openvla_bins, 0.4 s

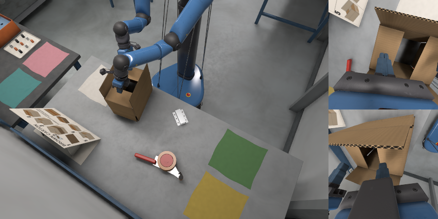R -203 -243 1214, 11 80 59, 30 -59 75, 0. L -243 -104 1131, -21 48 85, 28 -80 53, 0. Base. Camera 1239, -5 -43 -90

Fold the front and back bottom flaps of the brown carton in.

105 115 85 123 151 119 0 150 105 96 133 103 138 14 128 128 128
